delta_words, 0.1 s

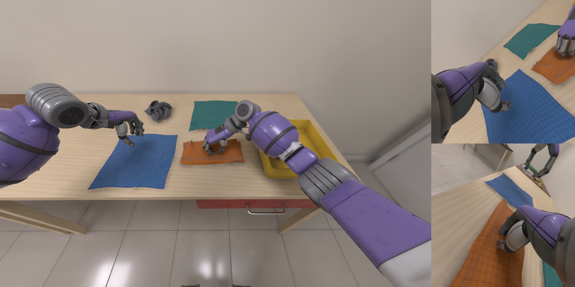R -2 476 379, -4 100 0, -100 -4 -6, 16, tips 16 34 123, 21 63 125, 4 66 125, -12 65 122. L -278 357 349, 0 100 1, -17 1 -99, 34, tips 15 -22 124, 21 -71 125, 4 -72 125, -12 -72 122. Base. Head 0 48. Camera 1291, 0 74 67, 100 0 0

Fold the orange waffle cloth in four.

R down 4 near 1 tipaway 0 close 11t501509497i500493498m500496499r500495500 L away 1t501500500i500500500m500500500r500501500
